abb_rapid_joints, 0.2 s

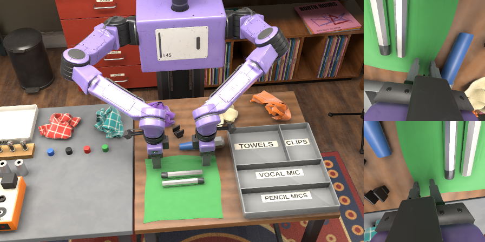R joints 103 31 70 88 -50 -93 -8, 531 -125 13, 0 0 -100, 100 0 0, 28. L joints 113 12 55 79 -37 -81 -13, 536 45 13, 0 0 -100, -100 0 0, 27. Torso joints 616. Base. Camera 1461 -80 1177, -69 4 -72, 8 100 -2
T_ROB_R: MoveAbsJ [103.2,31.2,69.7,88.5,-50.0,-92.5,-8.4], vmax, fine, tool0;
T_ROB_R: g_MoveTo 27.7;
T_ROB_L: MoveAbsJ [112.5,12.2,55.2,78.9,-36.8,-80.8,-13.1], vmax, fine, tool0;
T_ROB_L: g_MoveTo 27.4;
Set_torso [616.4];
Set_base [0.0,0.0,0.0];

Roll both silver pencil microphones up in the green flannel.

T_ROB_R: MoveAbsJ [102.7,30.8,69.6,87.7,-50.3,-92.2,-8.9], vmax, fine, tool0;
T_ROB_R: g_MoveTo 25.6;
T_ROB_L: MoveAbsJ [112.0,12.0,55.1,78.2,-37.0,-80.7,-13.5], vmax, fine, tool0;
T_ROB_L: g_MoveTo 24.2;
Set_base [0.1,0.0,0.0];
